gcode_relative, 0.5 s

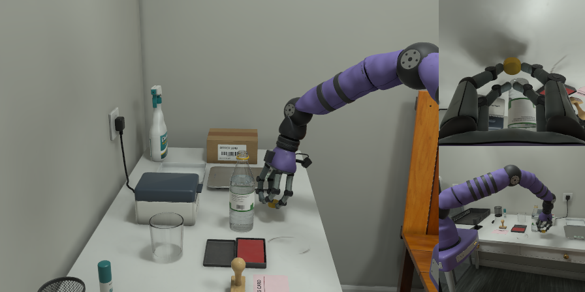R 513 473 55, -14 28 -95, -89 -45 0, 26, tips 18 -20 147, 18 22 147, -18 8 143, -18 -8 143. Camera -657 536 614, 94 6 -33, 6 -100 0

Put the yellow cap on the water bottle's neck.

G91 G1 X-8.2 Y8.7 Z119.6 A0.0 B0.2 C5.8 S11.7
M100 (thumb) 0.0 0.4 0.3
M100 (index) 0.0 -0.2 -0.4
M100 (middle) 0.0 -0.3 -0.1
M100 (ring) 0.0 0.2 -0.1
